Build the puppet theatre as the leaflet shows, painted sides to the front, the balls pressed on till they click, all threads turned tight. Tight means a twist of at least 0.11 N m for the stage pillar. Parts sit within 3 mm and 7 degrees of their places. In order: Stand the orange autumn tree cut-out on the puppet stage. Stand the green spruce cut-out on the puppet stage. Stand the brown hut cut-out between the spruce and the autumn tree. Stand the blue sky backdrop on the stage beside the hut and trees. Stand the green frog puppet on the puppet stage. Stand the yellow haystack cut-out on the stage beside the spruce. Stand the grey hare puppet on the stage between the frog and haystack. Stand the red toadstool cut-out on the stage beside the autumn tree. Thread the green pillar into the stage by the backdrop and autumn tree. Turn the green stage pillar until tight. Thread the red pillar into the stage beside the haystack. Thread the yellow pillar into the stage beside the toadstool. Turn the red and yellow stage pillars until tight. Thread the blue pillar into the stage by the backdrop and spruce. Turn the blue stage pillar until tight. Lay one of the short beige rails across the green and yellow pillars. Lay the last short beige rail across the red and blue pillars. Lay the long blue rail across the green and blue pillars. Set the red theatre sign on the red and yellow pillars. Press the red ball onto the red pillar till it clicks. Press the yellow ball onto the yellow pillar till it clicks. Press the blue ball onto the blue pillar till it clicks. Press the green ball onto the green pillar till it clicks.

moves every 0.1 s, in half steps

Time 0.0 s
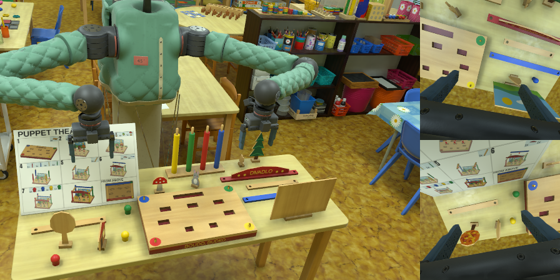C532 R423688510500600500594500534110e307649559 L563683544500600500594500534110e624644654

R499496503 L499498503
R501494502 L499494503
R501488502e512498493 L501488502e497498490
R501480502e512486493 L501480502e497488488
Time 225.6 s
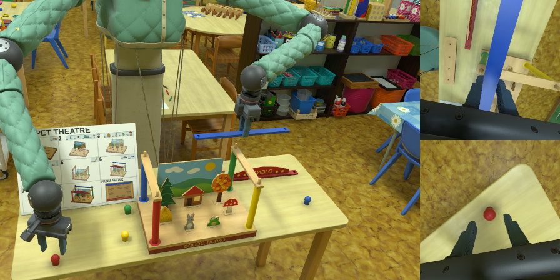C532 R405736453500600500401500513050e346620550 L547673547500600500530500405025e620596652

L388498479e451518415
L388500479e445520414
L390502481e443522417
L388504479e439524418
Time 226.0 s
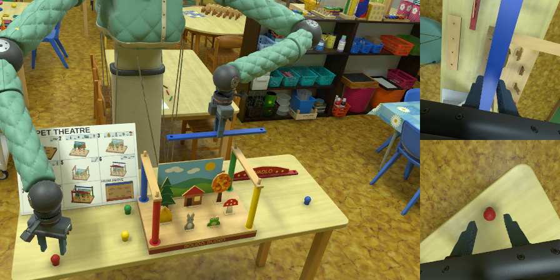C532 R405736453500600500401500513050e346620550 L524674543500600500530500405025e611599637

L392512481e436528421
L408524484e438534432
L424532489e446534446
L458536495e462528466
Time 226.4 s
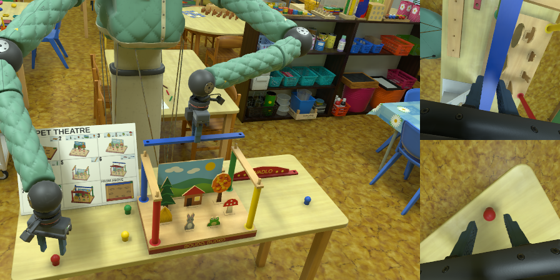C532 R405736453500600500401500513050e346620550 L507678539500600500530500405025e600604624

L483532498
L499520503
L500508504
hold
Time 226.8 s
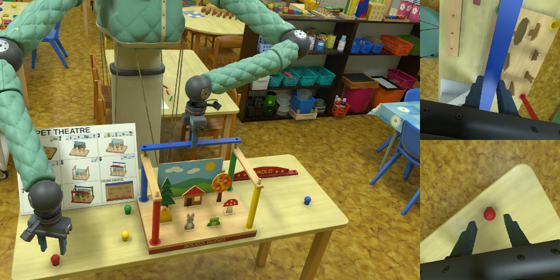C532 R405736453500600500401500513050e346620550 L505684539500600500530500405025e598607623

hold
hold
hold
hold
hold
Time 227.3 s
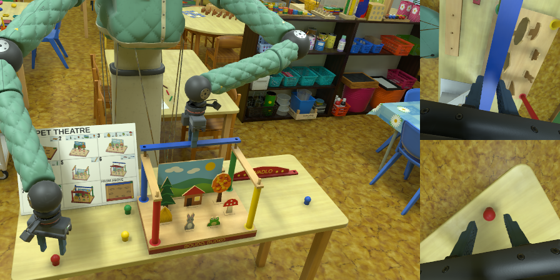C532 R405736453500600500401500513050e346620550 L504684539500600500530500405025e597607623

L503496505
L505496504
hold
L502498503
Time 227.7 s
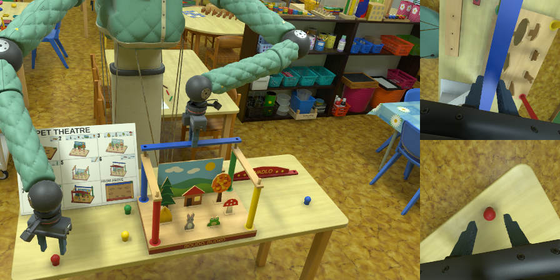C532 R405736453500600500401500513050e346620550 L505684539500600500530500405025e598607623

hold
hold
L500502504
L500506504
L502508503
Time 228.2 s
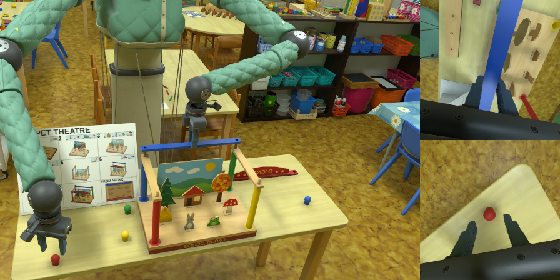C532 R405736453500600500401500513050e346620550 L505685539500600500530500405025e598607623

L501508502
L501510502
L501512502
hold
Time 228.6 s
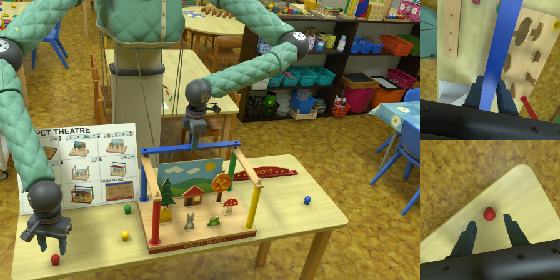C532 R405736453500600500401500513050e346620550 L505688539500600500530500405025e597609624

hold
hold
hold
L500506504
L500514504
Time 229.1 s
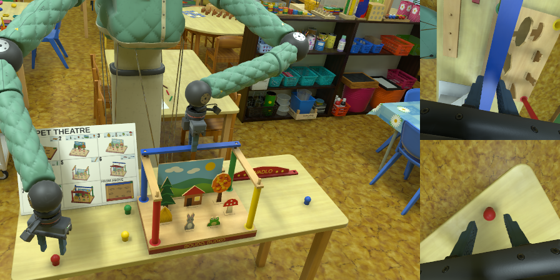C532 R405736453500600500401500513050e346620550 L505689539500600500530500405025e597609624

L502518503
L501514502
hold
hold
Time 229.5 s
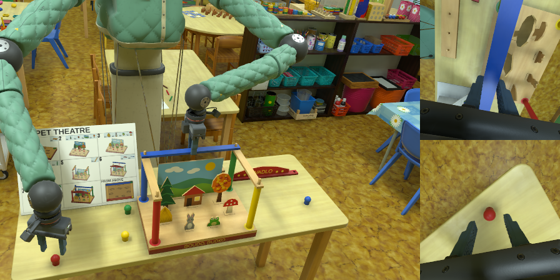C532 R405736453500600500401500513050e346620550 L505692539500600500530500405025e596611624

hold
hold
L502498503500500500519
hold
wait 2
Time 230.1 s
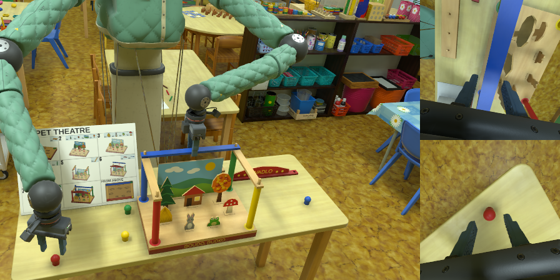C532 R405736453500600500401500513050e346620550 L505692539500600500530500405044e597611624

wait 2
L499494503
L499478503
L503460505
L513448511
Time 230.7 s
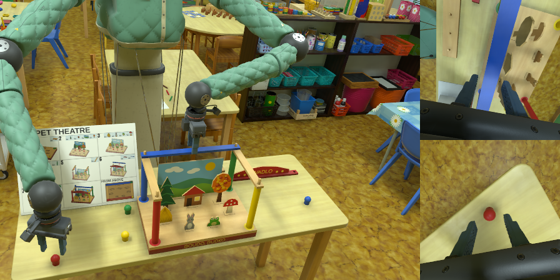C532 R405736453500600500401500513050e346620550 L505689539500600500530500405044e597609624

L527448519500500500488
L555458535e535476533
L578470552e551476556
L596484562e558480573
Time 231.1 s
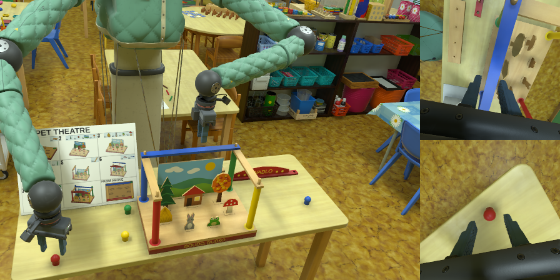C532 R405736453500600500401500513050e346620550 L515680545500600500530500405032e606604632

L597494564e554488577
L597500564e552488581
L599504563
L596508562500502500500
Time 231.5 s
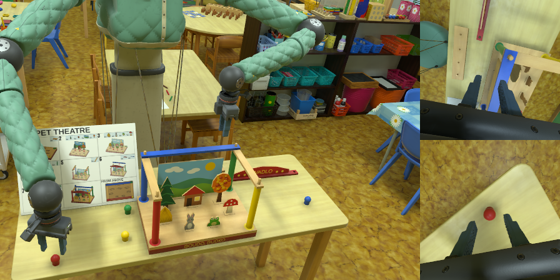C532 R405736453500600500401500513050e346620550 L535680558500600500530500405032e618600651

L599512563
L598516566
L593520562e528488576
L592530560e523490572
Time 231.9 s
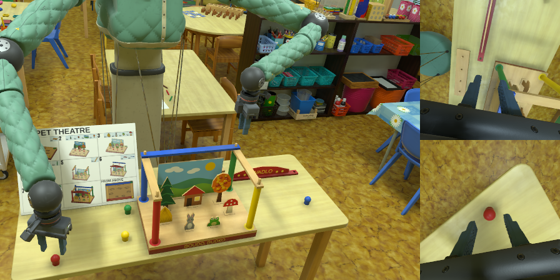C532 R405736453500600500401500513050e346620550 L556683570500600500529500404032e627597671

L589538557e517496566
L586554557e512508560
L578564552500502500500e507510549
L568578546e503514533
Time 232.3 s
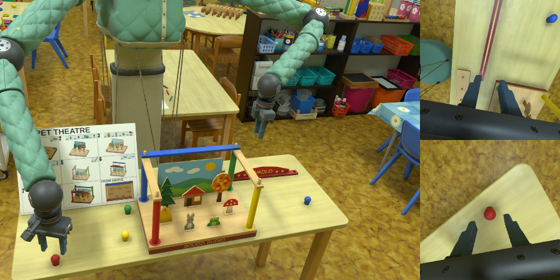C532 R405736454500600500401500513050e346620550 L574694581500600500529500404032e631597687

L556586537e498522517
L545596530
L531600521
L520594514
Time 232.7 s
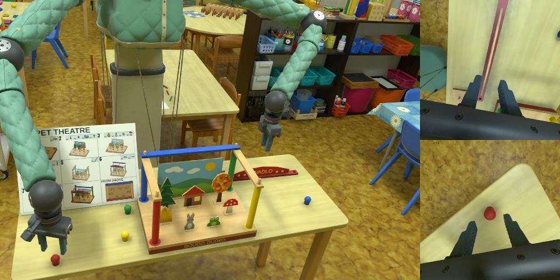C532 R406736454500600500401500513050e346620550 L584714587499600500528500404032e631602691

L509584508
L503562505
L500546504
L498522501
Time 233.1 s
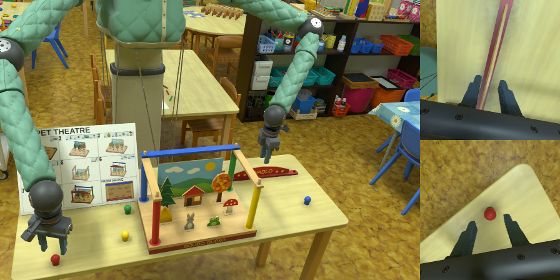C532 R406736453500600500401500513050e346620550 L585729588499600500528500404032e629608689

L498508501
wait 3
L499496503
hold
L497496502
